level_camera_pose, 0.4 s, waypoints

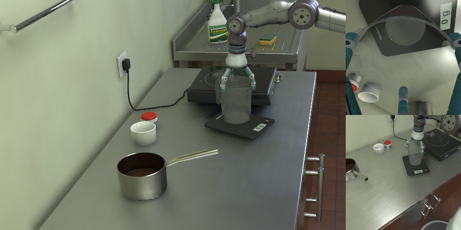R 169 748 1809, -5 100 2, 15 3 -99, 113, tips 0 -63 124, 54 31 123, -55 32 123. Camera 913, -3 42 90, 100 8 0
R542687702495600502515503401113t500500500i500500500m500500500

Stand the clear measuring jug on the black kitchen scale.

R543689702495600502515503401098t498520503i473488503m528480502
